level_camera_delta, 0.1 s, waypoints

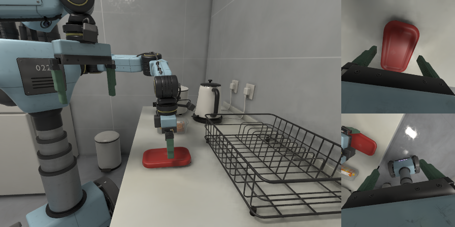R -201 87 400, 0 100 0, -64 0 -77, 110. L 1 286 504, 7 100 0, 9 0 -100, 110. Camera 345, 1 31 95, 100 -2 0

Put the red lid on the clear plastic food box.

R500500500 L503536500500501499495
